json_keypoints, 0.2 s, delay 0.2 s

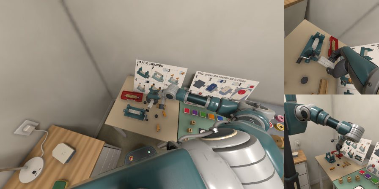R 425 -193 135, 0 -1 -100, 71 70 -1, 21, tips 15 28 124, 24 64 125, 6 64 125, -10 42 56, -22 42 51. Base. Head -17 57. Camera 119 -26 779, 52 -15 -84, -29 -96 0
{"arm": {"points": [424.2, -191.1, 255.0, 409.9, -207.2, 135.2, 439.3, -178.1, 134.9], "thumb": [15.3, 27.9, 124.2], "index": [23.7, 64.3, 125.3], "middle": [6.3, 64.2, 125.0], "ring": [-10.0, 42.3, 56.0], "little": [-21.9, 42.3, 50.9]}, "base": [0.0, 0.0, 0.000], "head": [-0.294, 1.000]}

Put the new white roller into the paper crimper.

{"arm": {"points": [426.2, -137.0, 264.0, 425.0, -150.0, 143.9, 426.6, -123.5, 144.0], "thumb": [17.4, 50.2, 117.0], "index": [22.0, 52.0, 121.5], "middle": [6.3, 54.7, 121.3], "ring": [-10.4, 41.8, 56.7], "little": [-21.4, 41.9, 51.1]}, "base": [0.1, 0.0, 0.000]}
